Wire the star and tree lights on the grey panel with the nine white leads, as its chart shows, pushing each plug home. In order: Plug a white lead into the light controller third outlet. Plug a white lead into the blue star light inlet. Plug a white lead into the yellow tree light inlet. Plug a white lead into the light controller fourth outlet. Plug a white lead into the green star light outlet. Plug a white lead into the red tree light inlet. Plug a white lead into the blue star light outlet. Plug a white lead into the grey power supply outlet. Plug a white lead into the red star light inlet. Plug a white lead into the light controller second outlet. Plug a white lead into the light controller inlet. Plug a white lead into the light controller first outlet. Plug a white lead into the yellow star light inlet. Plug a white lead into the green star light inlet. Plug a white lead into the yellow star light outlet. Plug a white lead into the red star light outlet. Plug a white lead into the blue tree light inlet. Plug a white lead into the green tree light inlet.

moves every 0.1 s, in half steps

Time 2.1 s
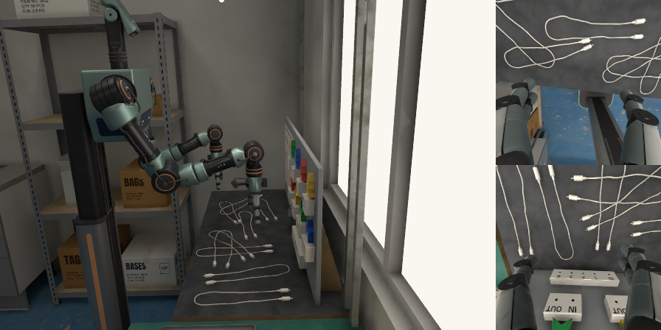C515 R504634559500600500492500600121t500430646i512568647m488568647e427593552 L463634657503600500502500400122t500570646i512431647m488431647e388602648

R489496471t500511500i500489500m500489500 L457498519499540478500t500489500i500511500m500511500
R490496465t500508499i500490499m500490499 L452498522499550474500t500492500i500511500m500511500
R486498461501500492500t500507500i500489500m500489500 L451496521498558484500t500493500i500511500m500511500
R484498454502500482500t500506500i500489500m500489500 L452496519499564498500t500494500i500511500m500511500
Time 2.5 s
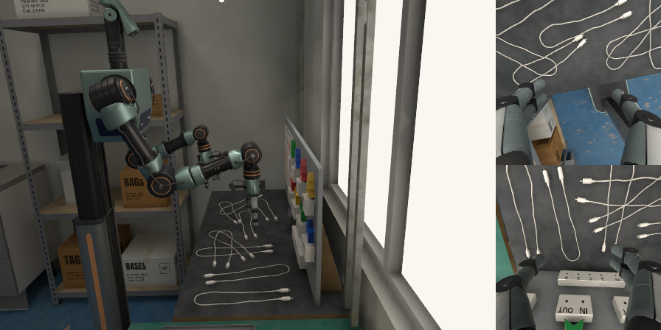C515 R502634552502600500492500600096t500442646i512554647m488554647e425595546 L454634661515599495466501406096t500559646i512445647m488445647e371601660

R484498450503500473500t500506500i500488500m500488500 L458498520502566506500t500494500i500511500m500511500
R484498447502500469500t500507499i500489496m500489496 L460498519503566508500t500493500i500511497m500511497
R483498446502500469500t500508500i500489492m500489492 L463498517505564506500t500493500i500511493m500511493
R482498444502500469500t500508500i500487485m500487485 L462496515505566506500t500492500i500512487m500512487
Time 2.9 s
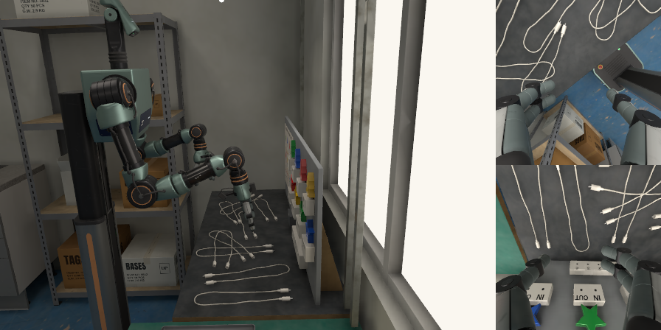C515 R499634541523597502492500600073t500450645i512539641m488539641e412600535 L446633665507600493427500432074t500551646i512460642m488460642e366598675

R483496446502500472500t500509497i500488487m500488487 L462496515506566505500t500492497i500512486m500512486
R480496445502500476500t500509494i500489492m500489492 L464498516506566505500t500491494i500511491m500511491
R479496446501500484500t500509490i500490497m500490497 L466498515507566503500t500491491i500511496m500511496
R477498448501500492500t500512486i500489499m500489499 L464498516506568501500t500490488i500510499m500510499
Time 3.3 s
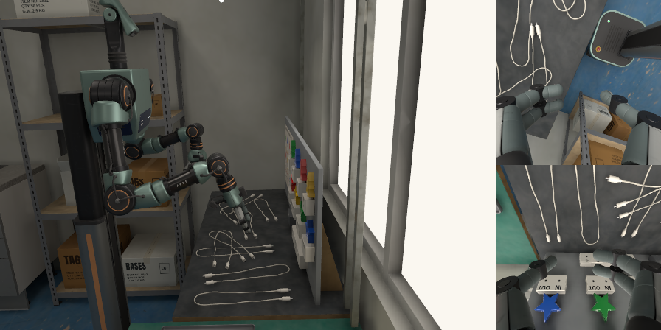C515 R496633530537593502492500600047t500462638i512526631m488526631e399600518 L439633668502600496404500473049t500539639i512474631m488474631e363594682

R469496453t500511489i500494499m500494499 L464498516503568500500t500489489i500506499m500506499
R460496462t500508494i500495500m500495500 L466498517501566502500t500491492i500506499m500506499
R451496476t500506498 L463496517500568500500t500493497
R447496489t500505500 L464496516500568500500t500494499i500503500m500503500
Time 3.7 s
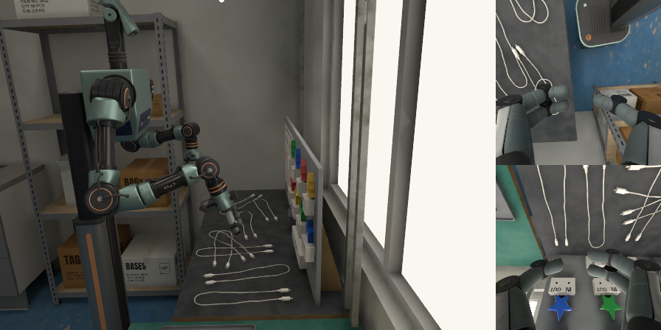C515 R488633524538593503492500600030t500473629i512520631m488520631e392595503 L432633672499600497402500520031t500528629i512480630m488480630e357587693

R442496502t500505500 L475496513500568500500t500495500
R444496511t500504500 L491494509500566500500
R447496519t500506498i500496498m500496498 L512494499502566499500t500495499i500502499m500502499
R450496523t500501500i500499500m500499500 L529496492505566496500t500497500i500500501m500500501
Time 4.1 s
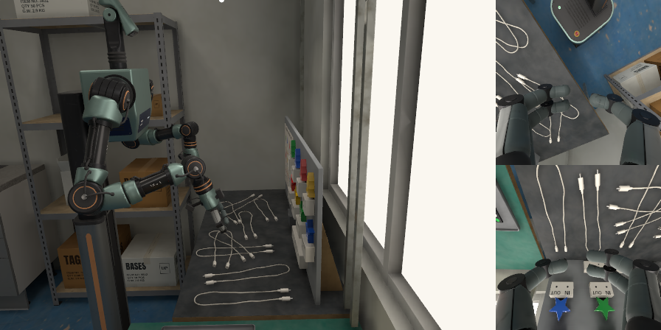C515 R477632526538592503492500600022t500478628i512518630m488518630e382592499 L432632673499600498422500563024t500523629i512482630m488482630e357584698

R449498525t500504498i500496498m500496498 L538498485507566493500t500497499i500502499m500502499
R450498523t500501501i500502501m500502501 L539496482511564487500t500494498i500505498m500505498
R450498523 L539496482512564482500t500498500i500499500m500499500
R455496523 L537496483514560475500i500498501m500498501
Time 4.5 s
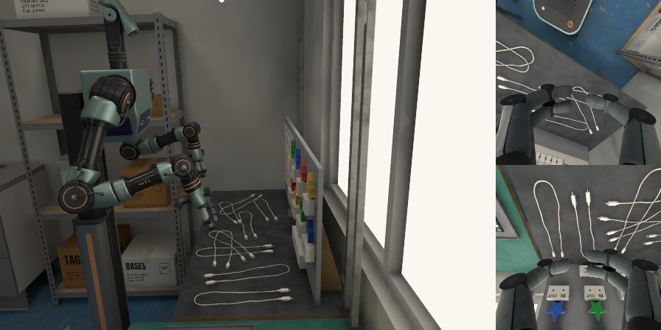C515 R467632531538593503492500600021t500480629i512518631m488518631e372593505 L440632670509600503457501590018t500519628i512483630m488483630e360594679

R459496522 L534498485515554467500
R465498520 L531498485514546461500t500501501
R473498514 L528498487509536464500
R478498511 L527498490504530475500
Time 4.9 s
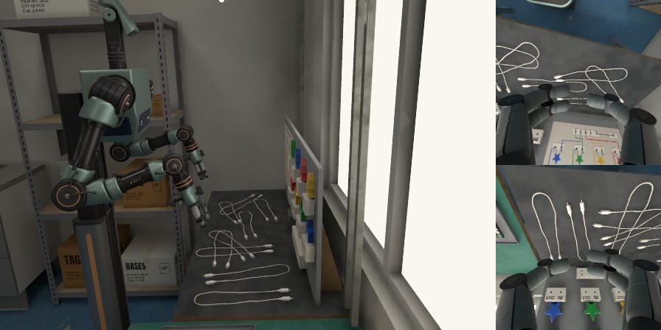C515 R461631535538593503492500600022t500480629i512519631m488519631e364593513 L447631667534594505487500599022t500520629i512481631m488481631e351594670

R487498507 L518498494502518486500
hold
hold
hold
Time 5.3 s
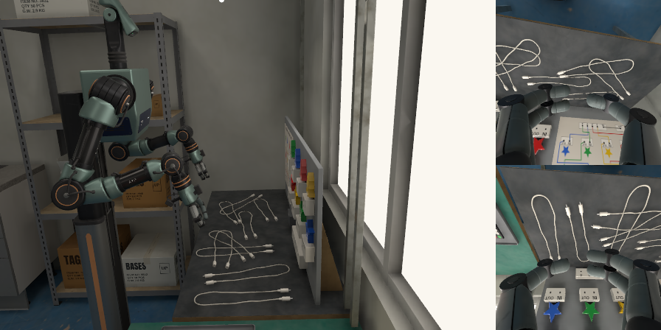C515 R460631536538593503492500600022t500480629i512519631m488519631e362593515 L449631666538593503492500600022t500520629i512481631m488481631e350593670

hold
hold
hold
R498498501 L497500500
hold
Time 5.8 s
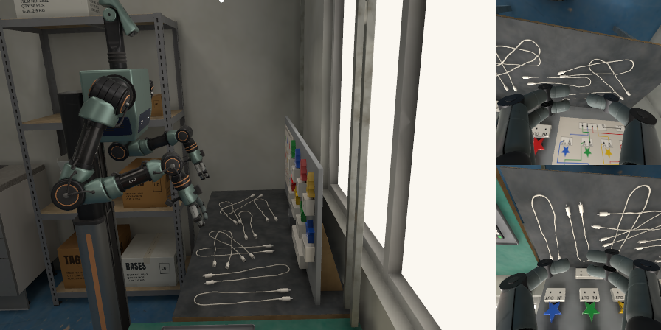C515 R460631536538593503492500600022t500480629i512519631m488519631e362593515 L449631666537593503492500600022t500520629i512481631m488481631e350593670

hold
hold
B504502501
B515507504
B530513507
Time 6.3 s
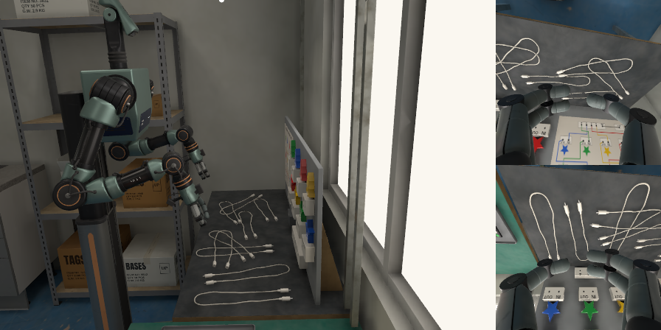C515 R461631536538592503492500600022t500480629i512519631m488519631e364593516 L450631667538592504492500600022t500520629i512481631m488481631e351593671

B541518509
B545520510
B538517509
B523510506
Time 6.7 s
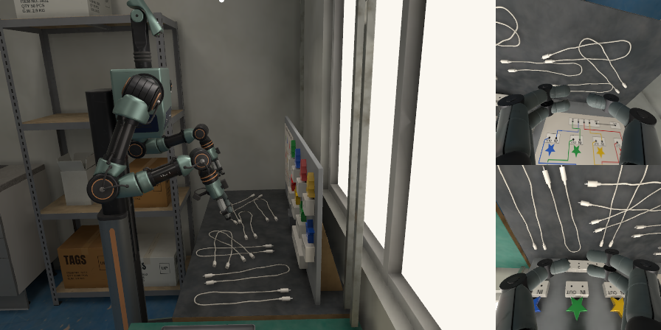C515 R483632550537593504489500599022t500480629i512519631m488519631e382593525 L468632680537593504489500599022t500520629i512481631m488481631e365593679

hold
hold
hold
hold
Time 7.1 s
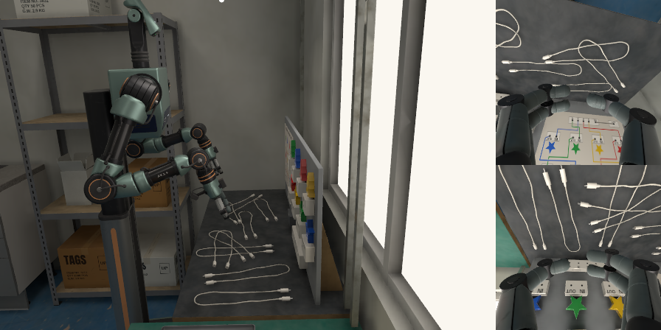C515 R479631548538592504489500599022t500480629i512519631m488519631e383592525 L464630679538592505489500599022t500520629i512481631m488481631e366592680

hold
L513504508
hold
hold
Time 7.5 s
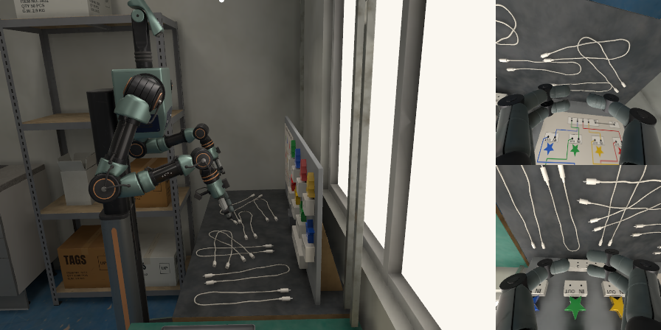C515 R482631550537593504489500599022t500480629i512519631m488519631e384593526 L467631680537593504489500599022t500520629i512481631m488481631e367593680

hold
hold
R513514483
R531532468498502501500
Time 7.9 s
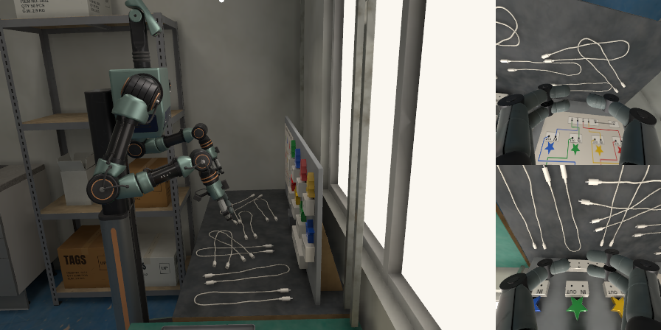C515 R482633547538593504489500599022t500480629i512519631m488519631e385592524 L466631680538593504489500599022t500520629i512481631m488481631e366593680

R547552449495502504500
R556562437494504505500
R560568432494504505500
R560570430494506505500
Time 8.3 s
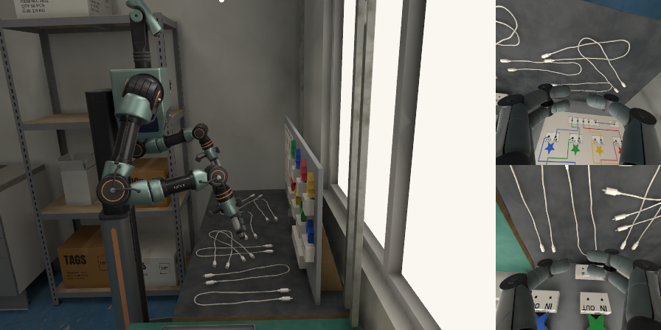C515 R494646535534594499491504600022t500480629i512519631m488519631e396592513 L466631679537593504489500599022t500520629i512481631m488481631e366593681

R561570431492506506500
R561568434492506506500
R564570434490506507500
R565568436492506506500
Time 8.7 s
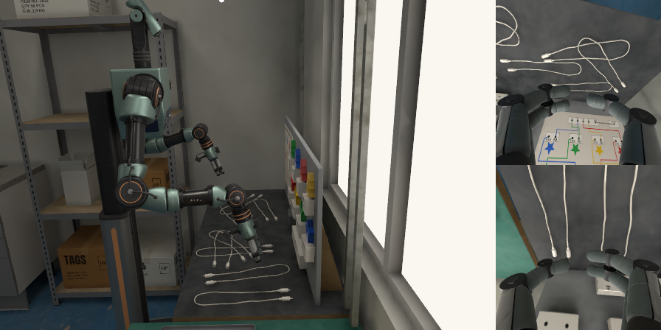C515 R507661520529595492495509599022t500480629i512519631m488519631e410594513 L466631680537593504489500599022t500520629i512481631m488481631e366593681

R573566447491504504500
R576564458492504503500
R570550477494504502500
R555534490
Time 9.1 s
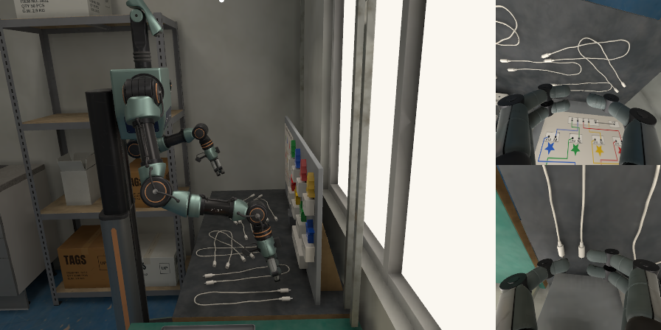C515 R521673512526596488498513599022t500480629i512519631m488519631e427596519 L466631679537593505489500599022t500520629i512481631m488481631e366593680

R530516501498500501500
hold
hold
R497496500
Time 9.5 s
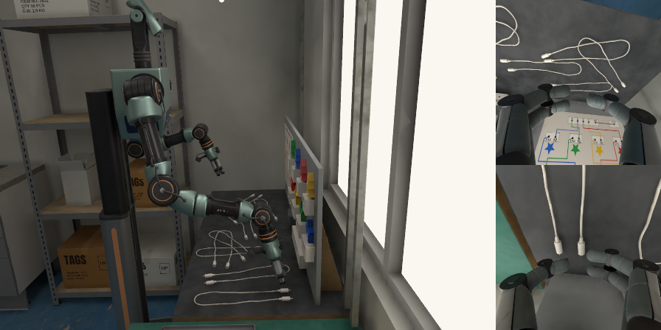C515 R524674513526596488498514599022t500480629i512519631m488519631e432596522 L466631680537593504489500599022t500520629i512481631m488481631e366593680

R500500500
R498518501499504498500
R498538504499506498500
R497544502
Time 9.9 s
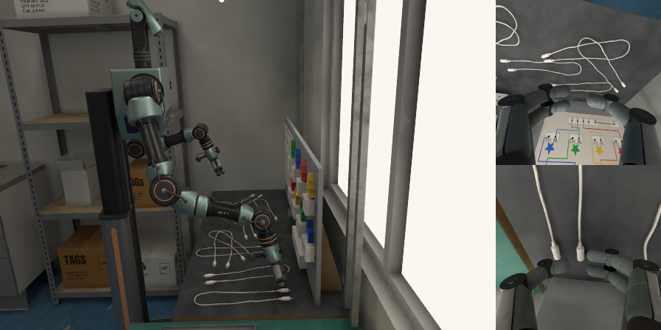C515 R524678513526596487500514599022t500480629i512519631m488519631e433596524 L466631680537593504489500599022t500520629i512481631m488481631e366593680

R498540501
R497528500
R497520500
hold
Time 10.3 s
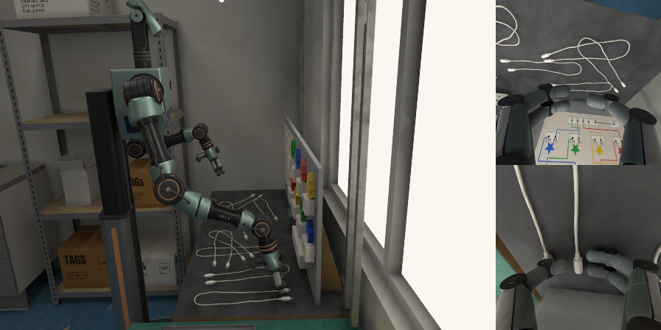C515 R524685513526596486500514599022t500480629i512518630m488519631e436596526 L466631680537593504489500599022t500520629i512481631m488481631e366593680

hold
R497502500
Rt500505500i500497501m500496500
Ri500496501m500495500
Rt500505500m500495500
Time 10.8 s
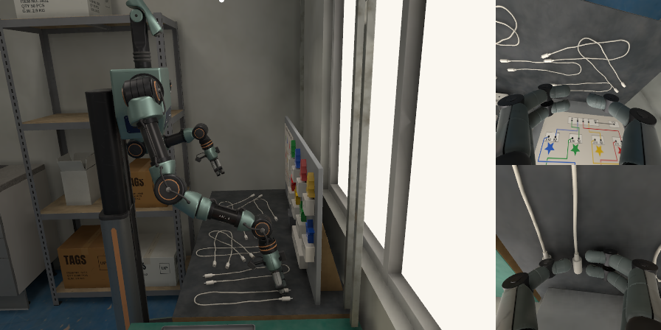C515 R524685513526596487500514599016t500483629i512516629m488517631e436596526 L466631680537593504489500599022t500520629i512481631m488481631e366593680

Rt500503500i500496501m500495500
Rt500503500i500496501m500495500
Rt500503500i500496501m500495500
Rt500498500i500496501m500495500
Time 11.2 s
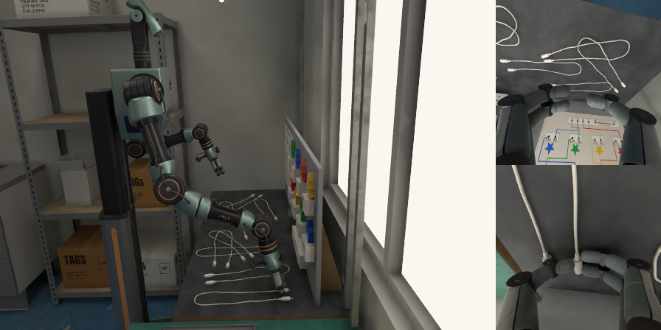C515 R524685513526596486500514599007t500487629i512511630m488511631e436596526 L466631680537593504489500599022t500520629i512481631m488481631e366593680

Ri500496501m500499500
Ri500496501
Ri500496501
Rt500504498i500499499m500496498
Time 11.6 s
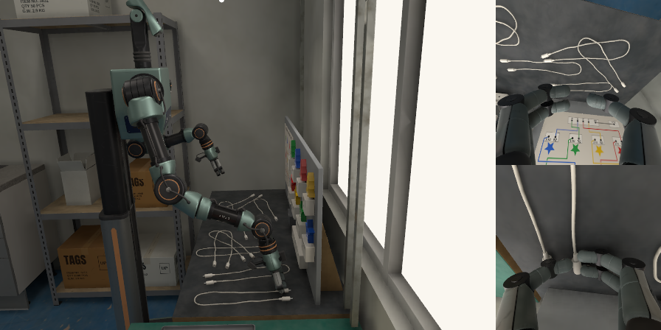C515 R524685513526596486500514599007t500484629i512506630m488510631e436596526 L466631680537593504489500599022t500520629i512481631m488481631e366593680

Rt500506498i500499499m500495498
Rm500496498
R497492500
R497484500i500498499m500495498
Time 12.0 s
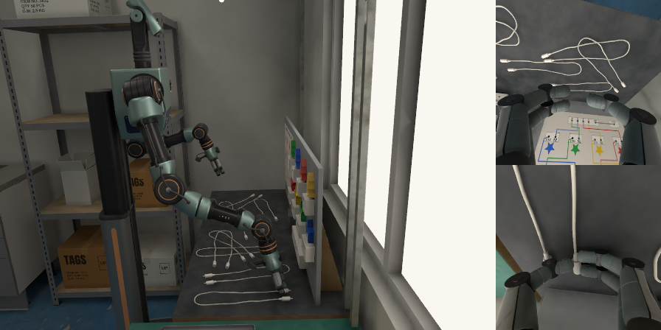C515 R524685513526596486500514599005t500485629i512507630m488509631e436596526 L466631680537593504489500599022t500520629i512481631m488481631e366593680

R500470500t500505498
R500462500t500506497i500496498m500494497
R497458500m500493496
R497462500t500507497i500495498m500492496
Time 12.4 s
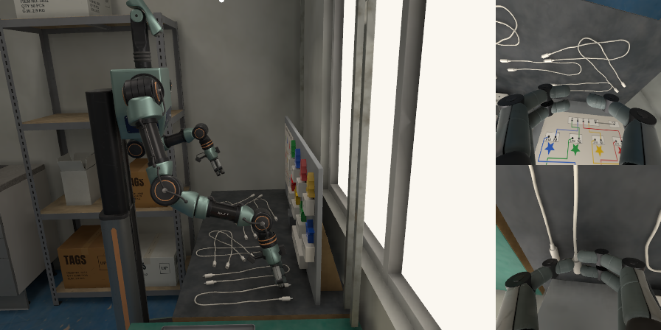C515 R524679513526596486500514599005t500486630i512507630m488510631e433596524 L466631679537593504489500599022t500520629i512481631m488481631e366593680

R498474501t500507496i500495497
R498490501
Rt500508495i500494497m500491495
hold
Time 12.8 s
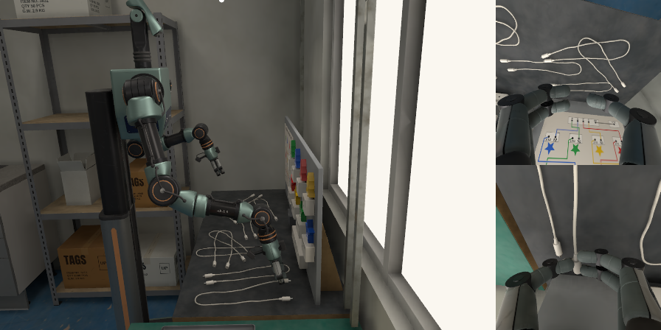C515 R524676513526596486500514599005t500486630i512507630m488509632e432596523 L466631680537593504489500599022t500520629i512481631m488481631e366593680

R498494504t500510494i500493496m500490494
R498480518502500499500
R496466540504502499500
R494472571507502500500
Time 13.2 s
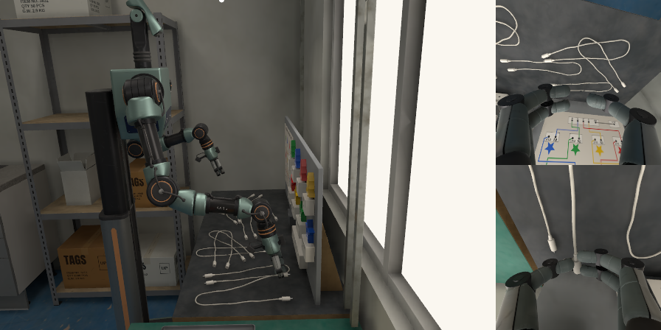C515 R524671518526596488501512599005t500486630i512506630m488509632e431597524 L466631679537593505489500599022t500520629i512481631m488481631e366593680

R492488595509502499500t500511493i500492495m500489493
R492502609509502499500
R492508609512504499500t500512492i500491494m500488492
R498510607512504499500
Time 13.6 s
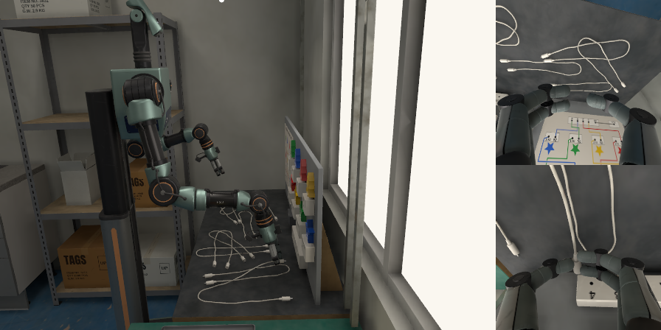C515 R523672540527596495503505600005t500486630i512506630m488509631e429600536 L466631680537593504489500599022t500520629i512481631m488481631e366593680

R502510599509502499500t500513491m500487492
R514508578507502500500
R523506552506502498500t500514491i500490494
R519504523
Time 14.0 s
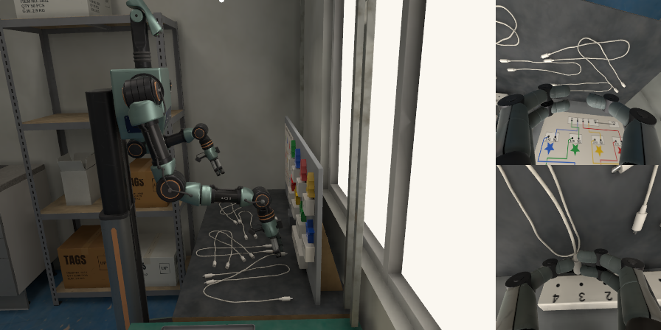C515 R526674555528596498505500600005t500486630i512506630m488509631e432600547 L466631680537593504489500599022t500520629i512481631m488481631e367593680

Rt500515490i500489493m500486491
hold
hold
hold
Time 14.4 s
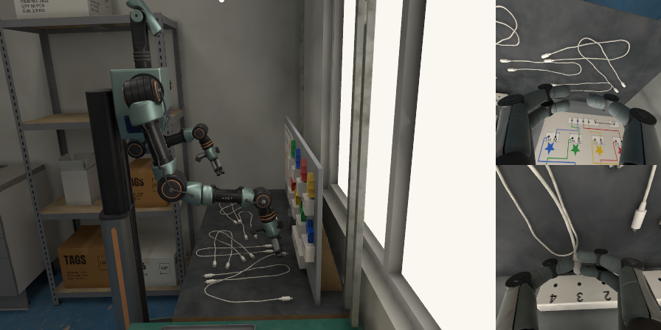C515 R527674555528596499505500600005t500486630i512506630m488509631e433600548 L466631680537593504489500599022t500520629i512481631m488481631e366593680

hold
R514498499
R528498497
R533496498
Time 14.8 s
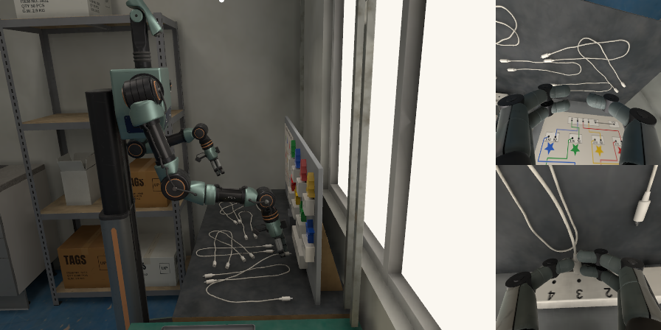C515 R530674555528596499505500600005t500486630i512506630m488509631e436599548 L466631680537593504489500599022t500520629i512481631m488481631e366593680

R526498499
R520496500
R512496499 L497498500
R510496500
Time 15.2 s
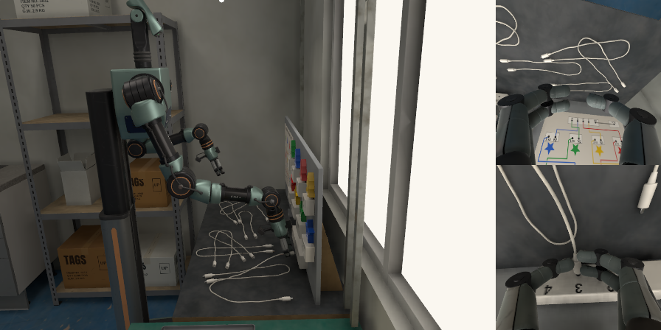C515 R534674555528596499505500600005t500486630i512506630m488509631e441598548 L466631680537593504489500599022t500520629i512481631m488481631e366593680

R510496500
R514496499
R517496500t500516489m500485491
R519494499t500518487i500487491m500483489
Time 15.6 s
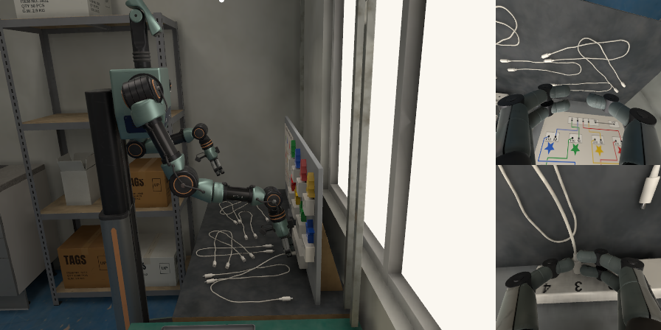C515 R536674555527596499505500600005t500486630i512506630m488509631e444597548 L466631680538593504489500599022t500520629i512481631m488481631e367593680

R522494499t500520485i500486490m500482488
R524494500i500485490
R522494499m500481487
R519494499
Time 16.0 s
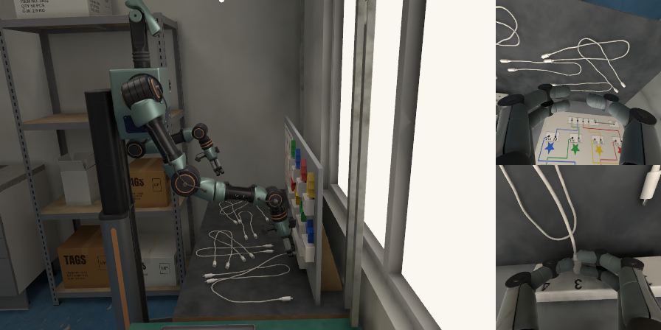C515 R537674555527596499505500600005t500486630i512506630m488509631e445596548 L466631680538593504489500599022t500520629i512481631m488481631e367593680

hold
hold
hold
R509496499
R500498500
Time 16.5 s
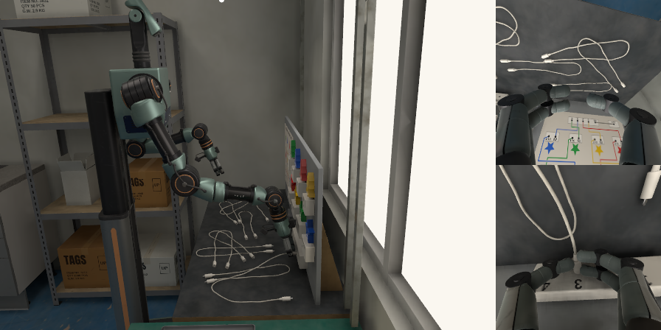C515 R537674555528596499505500600005t500486630i512506630m488509631e445596548 L466631680538593504489500599022t500520629i512481631m488481631e367593680

R496500501
R493500500500500500500
hold
hold
R497498500
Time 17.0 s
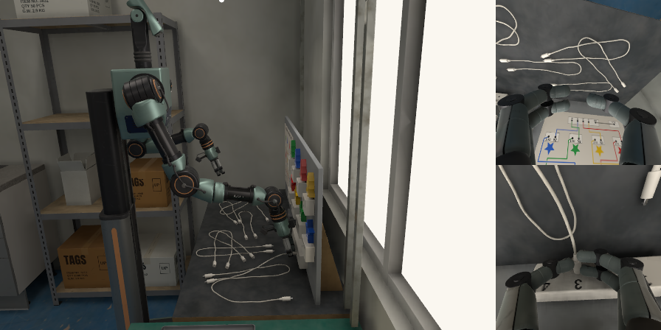C515 R537674555528596498505500600005t500486630i512506631m488509631e444597548 L466631680537593504489500599022t500520629i512481631m488481631e367593680

R500498500t500516489i500489493m500485491
Rt500506497i500496498m500495498
Rt500499500i500501500m500501500
Rt500498500i500502500m500502500
Rt500496500i500504500m500504500
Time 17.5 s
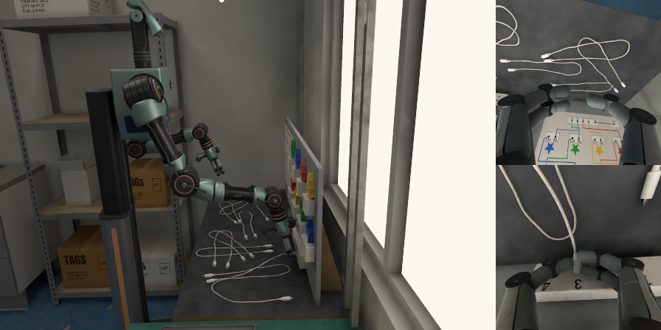C515 R537674555528596498505500600006t500485630i512507631m488510631e444597548 L466631680537593504489500599022t500520629i512481631m488481631e366593680

Rt500495500i500505500m500505500
Rt500493499i500511500m500509499
Rt500497499m500507499
hold
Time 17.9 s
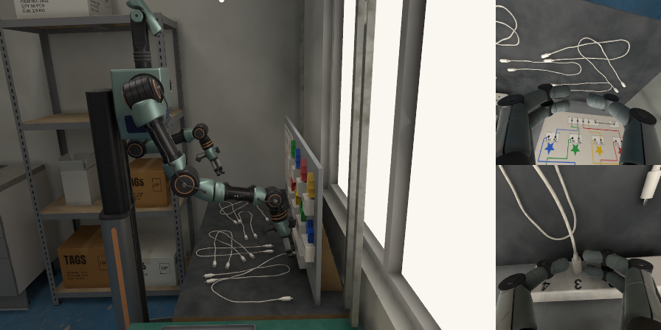C515 R537674555528596499505500600021t500479630i512516631m488517631e444597548 L466631680537593504489500599022t500520629i512481631m488481631e366593680

Rt500501500
hold
hold
hold
R481480501
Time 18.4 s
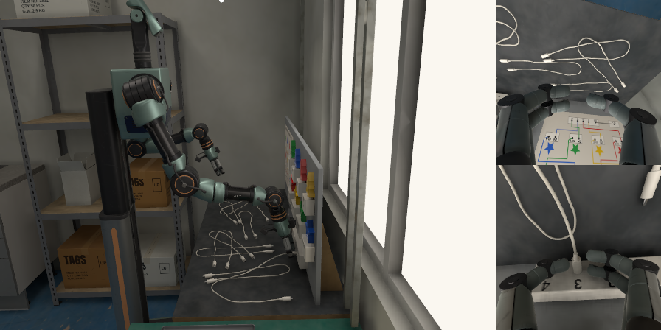C515 R537674555528596498505500600022t500480630i512519631m488519631e444597548 L466631680537593504489500599022t500520629i512481631m488481631e366593680

R463464497
R446460477500498500500
R442468450
R457482420501498502500
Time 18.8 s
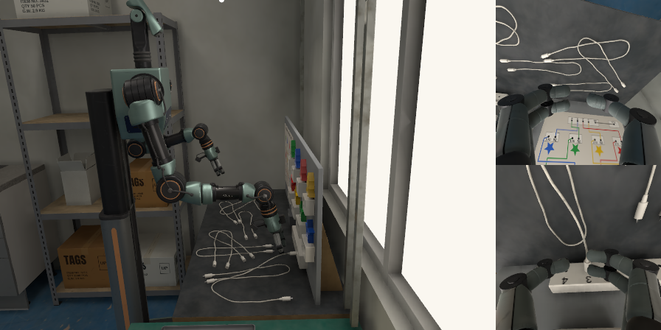C515 R526667549528596499504500600022t500480630i512519631m488519631e433600544 L466631680537593504489500599022t500520629i512481631m488481631e366593680

R478494398501498502500
R493500384
R497502386501498502500
R496500385500496503500
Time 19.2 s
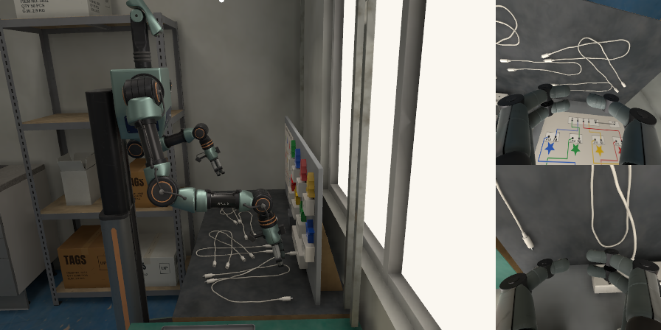C515 R525667526526596500503500600022t500480630i512519631m488519631e431598526 L466631679537593504489500599022t500520629i512481631m488481631e367593681

R495502387
R494510393500498500500
R495518400
R497530428500498500500
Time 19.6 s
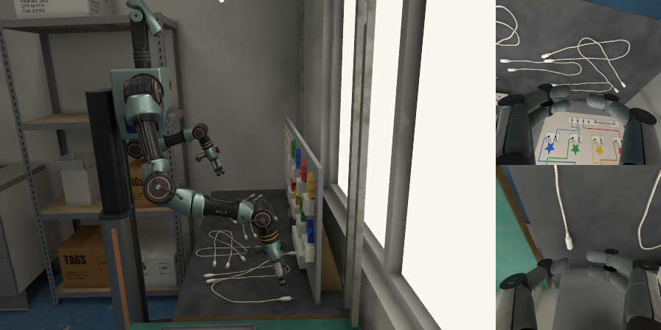C515 R524670504526597500501500600022t500480630i512519631m488519631e432592512 L466631679537593504489500599022t500520629i512481631m488481631e367593681

R498538462
R499528488
R497508500
hold
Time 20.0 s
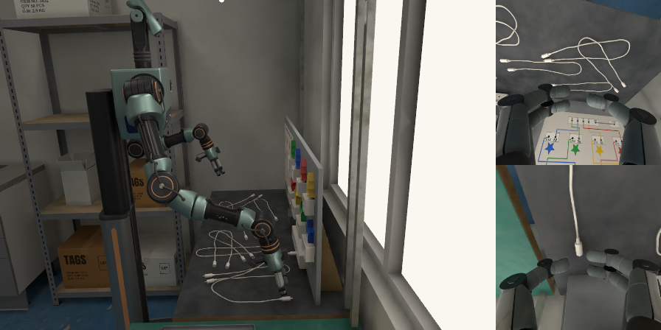C515 R524675501526597500500499600022t500480630i512519631m488519631e435591512 L466631679537593505489500599022t500520629i512481631m488481631e367593680

hold
hold
hold
R500498500
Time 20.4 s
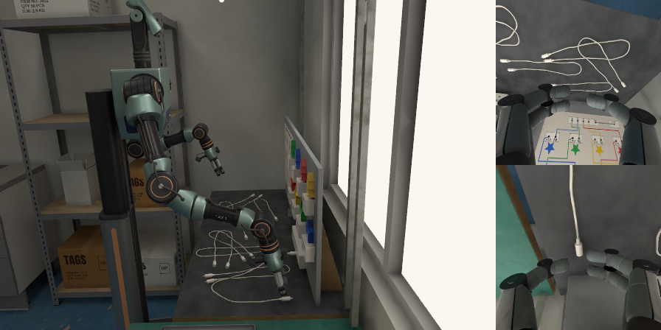C515 R524675501526597500500500600022t500480630i512519631m488519631e435591512 L466631679537593505489500599022t500520629i512481631m488481631e367593680

hold
R500496500
hold
hold
R498498501
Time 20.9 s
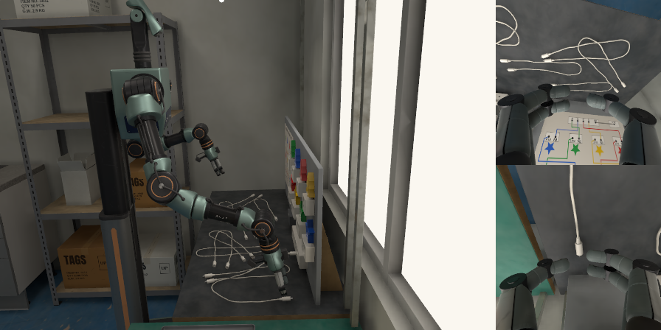C515 R524675501526597500500500600022t500480630i512519631m488519631e435591512 L466631679537593504489500599022t500520629i512481631m488481631e367593680

R500510503500498500500
R499530506500494500500
R496542505
R498544504499496498500
